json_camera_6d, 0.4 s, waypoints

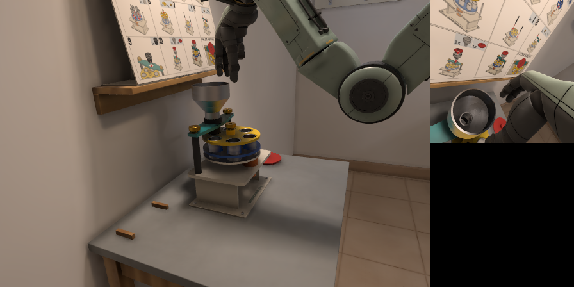R 35 -187 740, 4 93 37, -21 -35 91, 87, tips 20 3 149, 31 110 150, 8 108 150, -14 48 80. Camera 397, -6 -94 -32
{"arm": {"position": [0.035, -0.187, 0.740], "rotation": [-0.977, 0.113, -0.182, -0.210, -0.351, 0.913], "gripper": 0.087, "thumb": [0.020, 0.003, 0.149], "index": [0.031, 0.110, 0.150], "middle": [0.008, 0.108, 0.150], "ring": [-0.014, 0.048, 0.080]}}

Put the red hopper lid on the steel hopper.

{"arm": {"position": [0.081, -0.149, 0.799], "rotation": [-0.944, 0.150, -0.293, -0.327, -0.325, 0.887], "gripper": 0.055, "thumb": [0.020, 0.020, 0.149], "index": [0.031, 0.092, 0.150], "middle": [0.008, 0.090, 0.150], "ring": [-0.014, 0.048, 0.080]}}
